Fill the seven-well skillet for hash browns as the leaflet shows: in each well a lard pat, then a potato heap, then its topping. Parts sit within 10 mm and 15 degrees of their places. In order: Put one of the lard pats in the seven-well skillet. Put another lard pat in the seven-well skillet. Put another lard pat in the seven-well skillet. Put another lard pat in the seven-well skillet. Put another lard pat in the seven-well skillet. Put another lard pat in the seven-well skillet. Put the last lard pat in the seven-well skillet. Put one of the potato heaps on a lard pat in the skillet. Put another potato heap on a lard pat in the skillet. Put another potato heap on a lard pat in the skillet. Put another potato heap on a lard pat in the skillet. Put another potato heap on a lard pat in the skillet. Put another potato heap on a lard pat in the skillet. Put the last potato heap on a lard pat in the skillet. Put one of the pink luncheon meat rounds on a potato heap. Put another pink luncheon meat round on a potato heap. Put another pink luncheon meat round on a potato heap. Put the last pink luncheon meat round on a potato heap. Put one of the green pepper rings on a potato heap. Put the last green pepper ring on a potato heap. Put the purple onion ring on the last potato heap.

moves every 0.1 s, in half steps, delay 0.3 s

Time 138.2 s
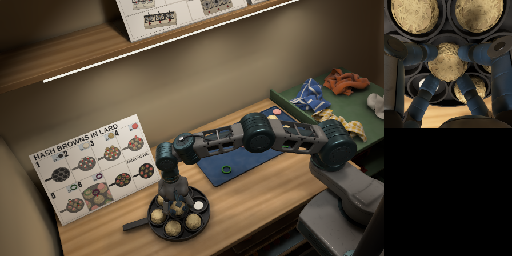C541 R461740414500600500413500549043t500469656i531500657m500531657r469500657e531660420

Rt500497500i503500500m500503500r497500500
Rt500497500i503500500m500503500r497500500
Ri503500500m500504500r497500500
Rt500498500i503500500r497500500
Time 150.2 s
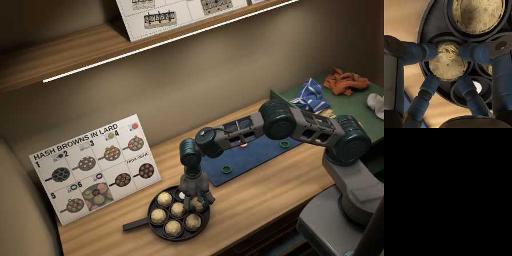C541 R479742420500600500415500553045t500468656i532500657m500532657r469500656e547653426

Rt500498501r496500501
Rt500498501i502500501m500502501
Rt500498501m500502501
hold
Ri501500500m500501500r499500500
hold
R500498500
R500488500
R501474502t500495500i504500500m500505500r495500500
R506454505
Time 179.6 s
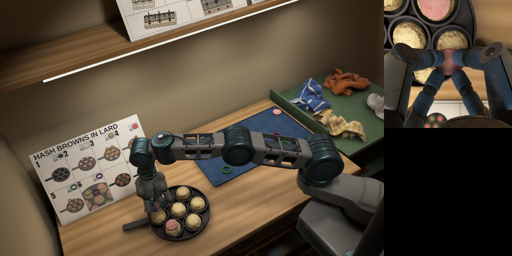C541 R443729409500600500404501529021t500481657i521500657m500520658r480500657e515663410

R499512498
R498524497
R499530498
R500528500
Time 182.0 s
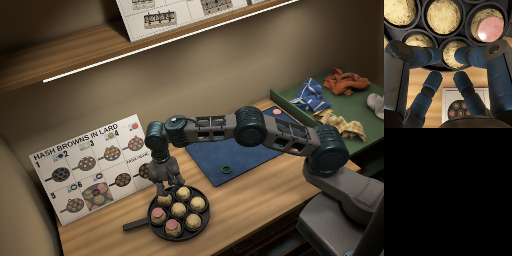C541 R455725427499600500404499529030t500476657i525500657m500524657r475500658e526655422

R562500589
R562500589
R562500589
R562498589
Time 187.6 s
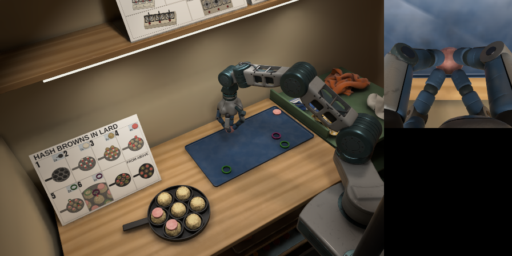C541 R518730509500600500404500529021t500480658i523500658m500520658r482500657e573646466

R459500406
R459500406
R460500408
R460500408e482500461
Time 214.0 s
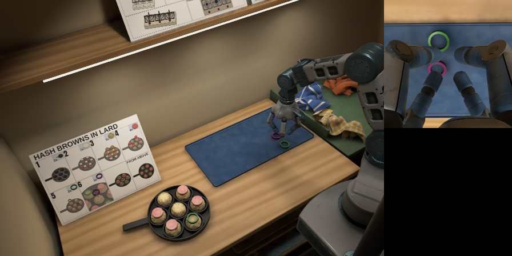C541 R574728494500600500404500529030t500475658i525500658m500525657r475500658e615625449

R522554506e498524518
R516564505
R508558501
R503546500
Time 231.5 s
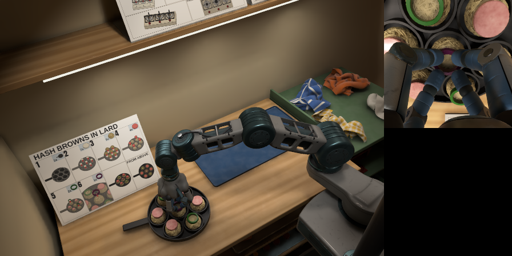C541 R461737414500600500404500529022t500479657i520500657m500520657r480500658e531654419

Ri501500500
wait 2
R501488502
R502474499t500494500i506500500m500506500r494500500
R503452498t500482500i518500500m500518500r482500500e507488500
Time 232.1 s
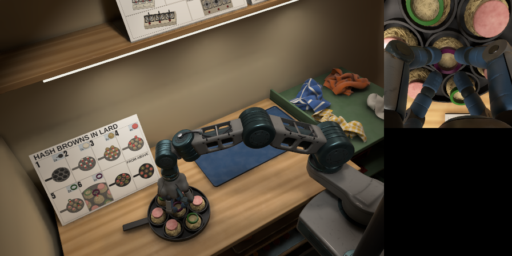C541 R461737414500600500404500529030t500475658i525500657m500524658r476500657e531654419

R503436493t500472500i528500500m500529500r471500500
R506430488t500472500i529500500m500529500r471500500
R509430479
R513434471
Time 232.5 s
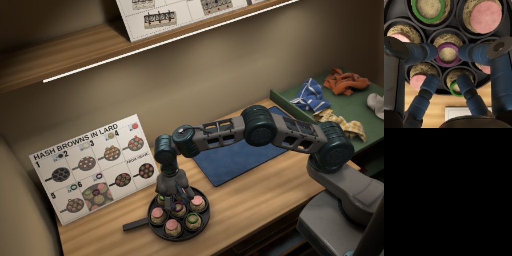C541 R461729414500600500404500529052t500464658i535500658m500535658r465500658e532652419

R517438466
R519442462
R518446460
R515460467
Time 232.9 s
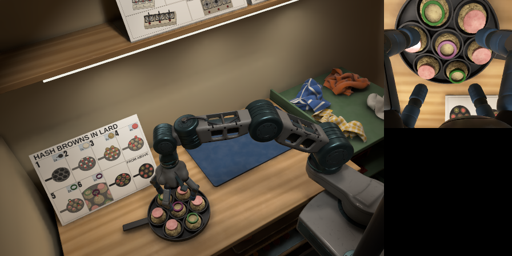C541 R463715409500600500404500529098t500441658i559500657m500558658r442500657e535646417

R511474477
hold
R500496497
R500500500
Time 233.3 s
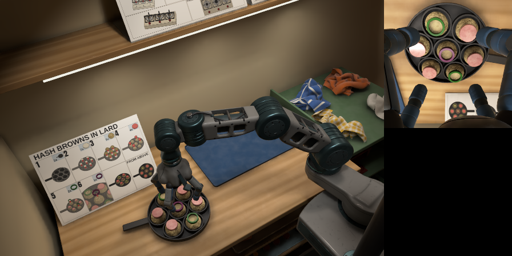C541 R467704401500600500404500529099t500441658i559500657m500559658r441500657e538641414

hold
hold
hold
hold
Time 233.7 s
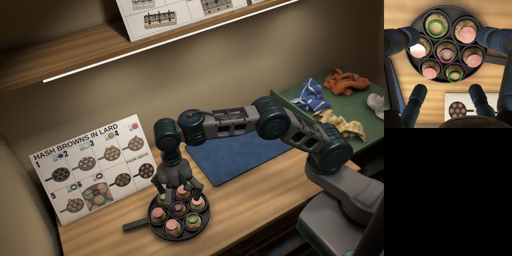C541 R467703400500600500404500529099t500441658i559500657m500559658r441500657e538640413

hold
hold
hold
hold
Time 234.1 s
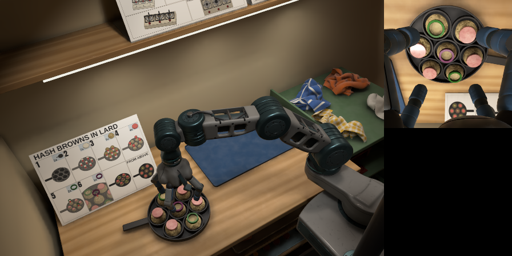C541 R467704401500600500404500529099t500441658i559500657m500559658r441500657e538640413

hold
hold
hold
hold
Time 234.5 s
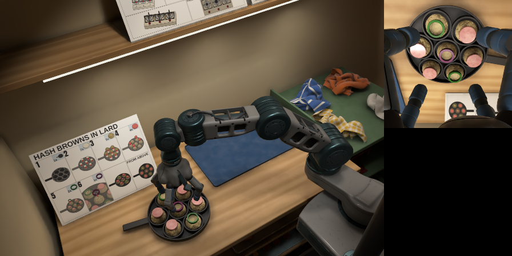C541 R467704401500600500404500529099t500441658i559500657m500559658r441500657e538640413

done
